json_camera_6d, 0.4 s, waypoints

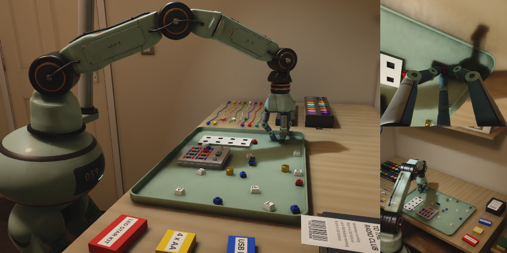R 291 36 1062, 3 96 26, 90 9 -43, 7, tips 0 -13 147, 10 9 146, -6 4 143. Base. Camera 352, -4 -96 -27
{"arm": {"position": [0.291, 0.036, 1.062], "rotation": [0.440, -0.248, 0.863, 0.897, 0.088, -0.433], "gripper": 0.007, "thumb": [0.000, -0.013, 0.147], "index": [0.010, 0.009, 0.146], "middle": [-0.006, 0.004, 0.143]}, "base": [0.000, 0.000, 0.000]}

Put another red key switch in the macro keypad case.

{"arm": {"position": [0.279, -0.002, 1.045], "rotation": [0.456, -0.247, 0.855, 0.889, 0.091, -0.448], "gripper": 0.000, "thumb": [0.000, -0.008, 0.144], "index": [0.005, 0.001, 0.143], "middle": [-0.006, 0.004, 0.143]}, "base": [0.000, 0.000, 0.000]}
